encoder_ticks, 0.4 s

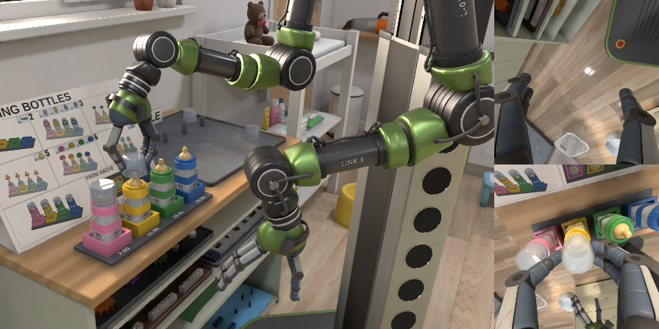R joints -21 1 106 12 -68 162, 489 -37 173, 0 0 -100, -77 -63 0, 39, tips 0 -28 144, 12 28 146, -12 28 146. L joints 0 -29 107 0 -100 0, 258 219 23, 30 0 -95, -95 0 -30, 126, tips 0 75 145, 12 -74 147, -12 -74 147. Torso joints 689. Base. Camera 429 911 592, -18 -89 -41, -98 17 5
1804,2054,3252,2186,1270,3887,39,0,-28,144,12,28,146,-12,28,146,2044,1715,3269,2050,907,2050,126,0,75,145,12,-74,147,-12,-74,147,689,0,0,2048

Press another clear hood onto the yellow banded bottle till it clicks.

1804,2047,3218,2191,1312,3877,24,0,-4,137,12,8,140,-12,7,139,2044,1715,3269,2050,907,2050,126,0,75,145,12,-74,147,-12,-74,147,689,0,0,2048
